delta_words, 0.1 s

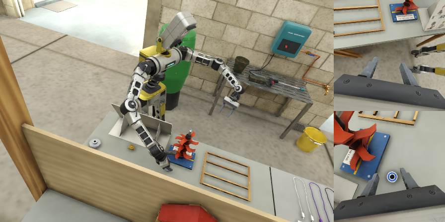R 219 1116 737, 56 82 13, 24 0 -97, 59. L 607 950 1116, -32 87 -38, -77 0 64, 60. Base. Camera 1169, 12 66 74, 98 -18 0

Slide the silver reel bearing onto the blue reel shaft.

R down 2 B500500500
